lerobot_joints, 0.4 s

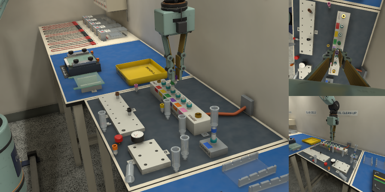R joints 16 30 95 1 55 72, 773 -203 151, -1 1 -100, 100 3 -1, 15. Torso joints 21. Base. Camera 307 -1204 600, 29 85 -44, 93 -35 -7
{"j1.pos": 15.5, "j2.pos": 30.3, "j3.pos": 95.4, "j4.pos": 0.7, "j5.pos": 55.0, "j6.pos": 72.3, "grip.pos": 9, "t1.pos": 21.4, "forward.pos": 0.0, "left.pos": 0.0, "turn_left.pos": 0.0}

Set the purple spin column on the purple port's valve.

{"j1.pos": 15.7, "j2.pos": 31.2, "j3.pos": 96.2, "j4.pos": -0.3, "j5.pos": 52.4, "j6.pos": 74.6, "grip.pos": 7, "t1.pos": 21.4, "forward.pos": 0.0, "left.pos": -0.1, "turn_left.pos": 0.0}
